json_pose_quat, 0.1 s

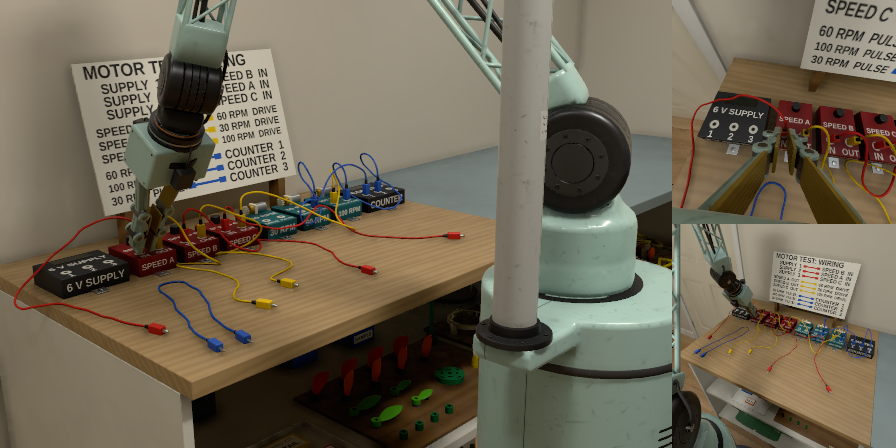R 735 254 69, 53 0 -85, 0 -100 0, 12. Camera -522 988 489, 69 -67 -27, -70 -71 -2
{"arm": {"position": [0.735, 0.254, 0.069], "rotation": [0.001, 0.962, -0.001, 0.273], "gripper": 0.012}}

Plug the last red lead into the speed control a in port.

{"arm": {"position": [0.735, 0.254, 0.068], "rotation": [-0.001, 0.962, 0.000, 0.273], "gripper": 0.000}}
